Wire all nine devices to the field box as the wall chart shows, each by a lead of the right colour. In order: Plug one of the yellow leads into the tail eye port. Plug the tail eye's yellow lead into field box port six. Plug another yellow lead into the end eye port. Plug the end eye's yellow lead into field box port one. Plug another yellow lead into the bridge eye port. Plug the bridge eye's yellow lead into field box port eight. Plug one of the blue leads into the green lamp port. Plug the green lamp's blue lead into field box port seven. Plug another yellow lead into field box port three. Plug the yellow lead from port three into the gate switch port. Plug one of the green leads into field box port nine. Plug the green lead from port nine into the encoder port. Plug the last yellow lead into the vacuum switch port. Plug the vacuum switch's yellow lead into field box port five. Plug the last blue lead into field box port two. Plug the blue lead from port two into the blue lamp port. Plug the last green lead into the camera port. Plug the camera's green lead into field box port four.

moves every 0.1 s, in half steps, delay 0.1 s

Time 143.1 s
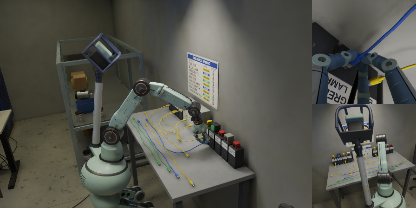C522 R564722626523597508445506583005t500478645i503500645m494502647e472624635

R510500503
R512500504
R512500504
R513500506
R517500506500500500500t500523488i470485473m532483471
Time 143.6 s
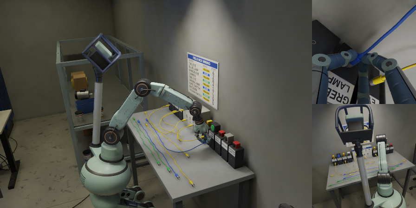C522 R566722627523597508445506583005t500478645i504500645m494502647e474625635

R519500507t500526486i467483469m534482467
R517500506t500528484i465482464m536480463
hold
hold
hold
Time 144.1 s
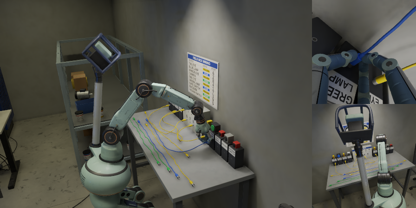C522 R568722628522597508445506583005t500479645i504501646m495502646e476627635

R502500500i465481464
R498500500
R498500500m537480462
R498500500
Rt500523488i470484472m532483470
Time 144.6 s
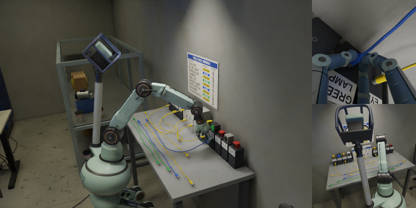C522 R568722628523597508445506583005t500478645i504501645m494502647e475626635

Rt500519491i473486478m529485476
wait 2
Rt500485500i505504501m497503500
Rt500484499
Rt500485498
R500500498t500492500
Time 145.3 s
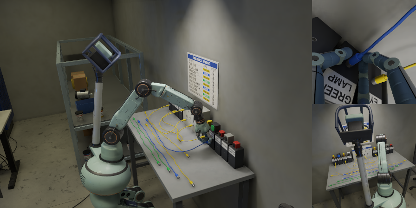C522 R568722628523597508445506583020t500464644i508504646m492504647e475626635

Rt500501502
Rt500504502
Rt500504502
hold
hold
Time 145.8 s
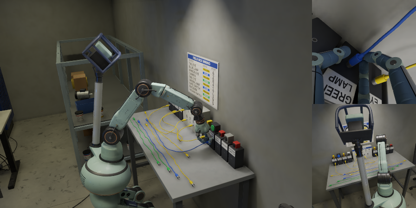C522 R568722628523597508445506583020t500466647i509504647m491505647e475626635

hold
R494480499
R486458500500498500500
R467442506500490500500
R450436513500482500500
R436430524500474500500
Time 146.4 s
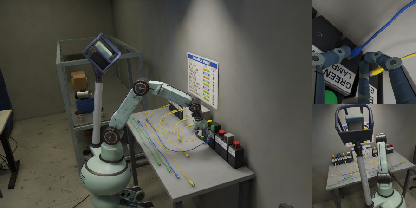C522 R563713628522597509441506580020t500466647i509504647m491505647e466620636

R427430532500470502500
R423442546500468502500
R425462560500468502500
R427482575500468502500
R430498583502470502500
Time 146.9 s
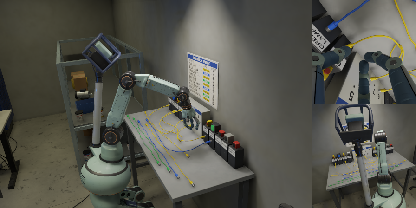C522 R543698641519597514421507561020t500466647i509504647m491505647e446611640

R434508586502470502500
R436512586502470502500
R435514588500470502500
R436512588500470500500
R435512590502470500500
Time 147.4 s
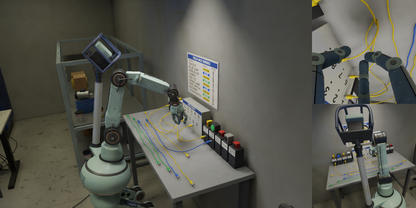C522 R525700664514597518407507537020t500466647i509505647m491505647e434608641

R436512586502472502500
R436514588502472502500
R435512590502470500500
R435512590502470500500
R436512588502472502500
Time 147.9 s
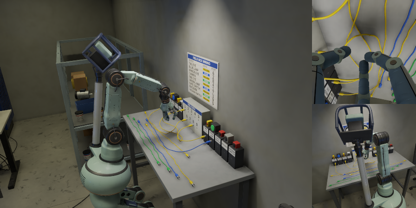C522 R507704688509597522401507510020t500466647i509505647m491505647e430607639

R436514588502472502500
R435514590502470502500
R435514590502470502500
R435512590502472500500
R435514590502472500500
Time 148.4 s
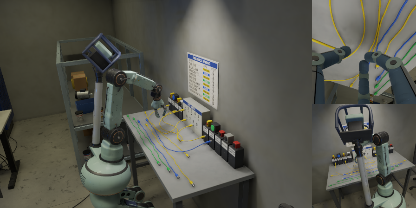C522 R489707712502597523402506483020t500466647i509505647m491505647e435608642

R437516588502470502500
R437524588502470502500
R440532587504470501500
R441542581502472500500
R448546574502474502500
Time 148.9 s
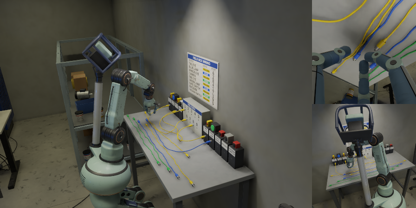C522 R472714735496597523410506457020t500466647i509505647m491505647e441612654

R460542557502478502500
R473534539502484500500
R487518520
hold
hold
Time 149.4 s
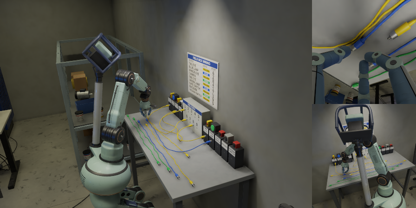C522 R464722746492597522417506444020t500466647i509505647m491505647e443615663

hold
R502516500
R504530503502500502500
R504536503
R502536500
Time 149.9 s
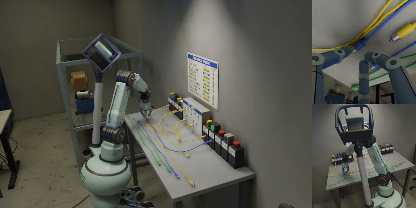C522 R464726747491597523417506444020t500466647i509505647m491505647e444617665

R500534500
R502528500
R502516500
R502508500
R504506501
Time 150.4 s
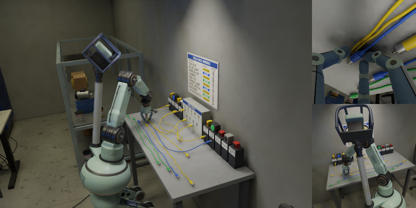C522 R465733747491597523417506444020t500466647i509505647m491505647e446618668

R506506503
R504508503
R498512500i502501502
R496512499i505502503
R496514499i508504505m501501500
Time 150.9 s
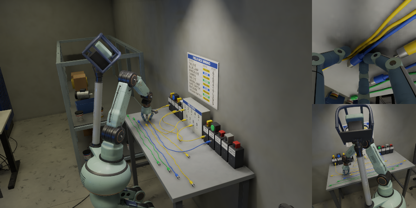C522 R465734747491597523417506445018t500466647i506503645m491504647e446619669

Ri510506506m502502500
Ri512508507m502504501
Ri513510507m503506501
Ri515512507m503507501
R498514502t500505500i499500502m505498500
hold
Rt500505500
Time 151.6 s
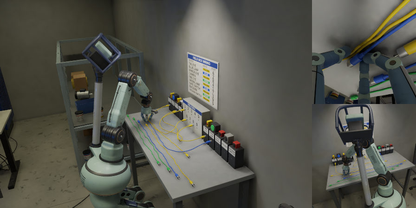C522 R465734747491597524417506445015t500468647i506502645m492504647e446619669

Rt500506500i497500502m506498500
Rt500506500i497500501m506498499
Rt500506500i496500501m507497499
Rt500507499i499501500
Rt500508499
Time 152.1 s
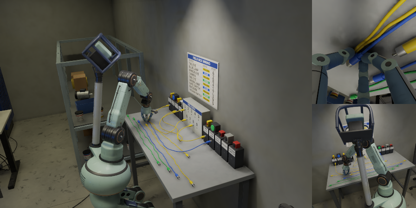C522 R465733747491597524417506445010t500473648i504500647m493503649e446619669

Rt500506499m505499498
Rt500515494i483492490m519490488
Rt500526486i470484475m532482472
Rt500535478i462479460m541477457
Rt500533479
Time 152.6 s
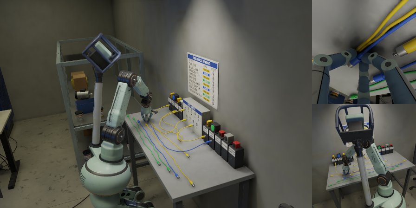C522 R465734747491597524417506445006t500477647i503500646m494502648e446619669

Rt500532480i463481462m540478459
hold
hold
Ri464481462
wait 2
Rt500496498i493498494m512495491
Rt500485499i506505501m498503499
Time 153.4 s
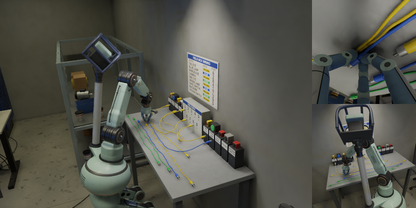C522 R465734747491597524417506444005t500478646i503500646m494502648e446619669

Rt500486498m498503499
Rt500483499m497506501
Rt500494501i506508503m496508501
Rt500502502i510512506m496510503
Rt500506502i514516507m495511504
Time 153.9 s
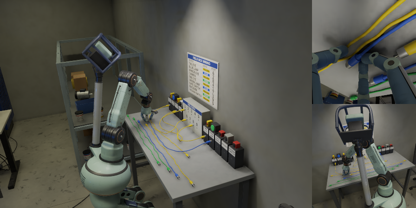C522 R465734747491597524417506445019t500461644i504501643m491504645e447619669

Rt500505501i516517508m498509504
Ri517515507m500504503
Ri518513507m502498502
hold
hold
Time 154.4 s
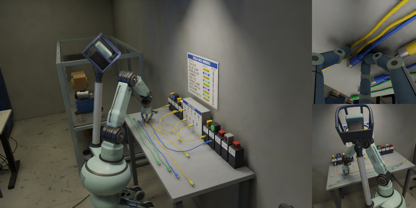C522 R465734747491597524417506445020t500467646i507507645m492508648e446619669

hold
R498506500
R498498502498498500500
R495498503498494500500i500496501m499498498
R494502501500494500500i496491500
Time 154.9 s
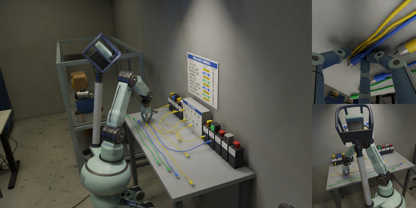C522 R465733748491597523418506444024t500467646i512510647m492507649e446619669

R496508501500496500500i495488500
R498512502i494489499
R500514502i496494499
R500516502i501502500
Ri507512502m500500501
